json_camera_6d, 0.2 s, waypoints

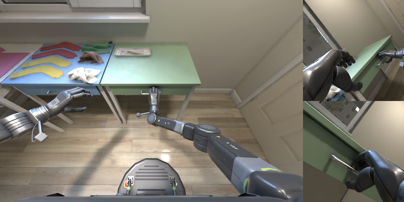R 3 -53 800, 0 -38 92, 0 -92 -38, 46, tips 15 17 125, 21 78 125, 4 80 124, -12 77 122, -28 79 109. L -316 5 519, 43 1 90, -47 85 22, 59, tips 15 -10 125, 21 -84 125, 4 -84 125, -13 -85 121, -27 -87 109. Base. Head 0 48. Camera 1291, 0 -58 -82
{"right": {"position": [0.003, -0.053, 0.800], "rotation": [-1.000, -0.003, -0.004, 0.005, -0.925, -0.380], "gripper": 0.046, "thumb": [0.015, 0.017, 0.125], "index": [0.021, 0.078, 0.125], "middle": [0.004, 0.080, 0.124], "ring": [-0.012, 0.077, 0.122], "little": [-0.028, 0.079, 0.109]}, "left": {"position": [-0.316, 0.005, 0.519], "rotation": [0.766, 0.521, -0.376, -0.474, 0.854, 0.217], "gripper": 0.059, "thumb": [0.015, -0.010, 0.125], "index": [0.021, -0.084, 0.125], "middle": [0.004, -0.084, 0.125], "ring": [-0.013, -0.085, 0.121], "little": [-0.027, -0.087, 0.109]}, "base": [0.000, 0.000, 0.000], "head": [0.000, 0.837]}

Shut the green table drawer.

{"right": {"position": [0.005, -0.056, 0.794], "rotation": [-1.000, -0.006, -0.003, 0.006, -0.924, -0.382], "gripper": 0.064, "thumb": [0.015, 0.013, 0.125], "index": [0.022, 0.093, 0.125], "middle": [0.004, 0.095, 0.125], "ring": [-0.012, 0.081, 0.122], "little": [-0.028, 0.083, 0.109]}, "left": {"position": [-0.316, 0.005, 0.519], "rotation": [0.766, 0.520, -0.377, -0.474, 0.854, 0.216], "gripper": 0.059, "thumb": [0.015, -0.010, 0.125], "index": [0.021, -0.084, 0.125], "middle": [0.004, -0.084, 0.125], "ring": [-0.013, -0.085, 0.121], "little": [-0.027, -0.087, 0.109]}, "base": [0.000, 0.000, 0.000], "head": [-0.002, 0.837]}
